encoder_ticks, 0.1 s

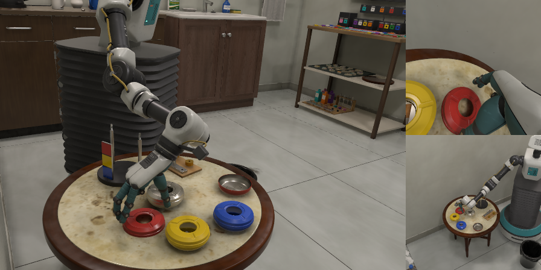R joints 40 34 51 -5 -93 108, 428 -635 546, -1 -2 -100, -60 -80 2, 96, tips 15 -13 123, 24 105 125, 7 106 126, -10 41 66, -21 39 59. Torso joints 138. Base. Camera 755 -1259 1030, -28 88 -38, 94 33 6
2508,2439,2632,1986,985,3276,96,15,-13,123,24,105,125,7,106,126,-10,41,66,-21,39,59,138,0,0,2048

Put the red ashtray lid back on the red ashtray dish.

2517,2427,2589,1973,1021,3285,96,15,-13,123,24,106,124,6,106,126,-10,41,66,-21,40,59,138,0,0,2048
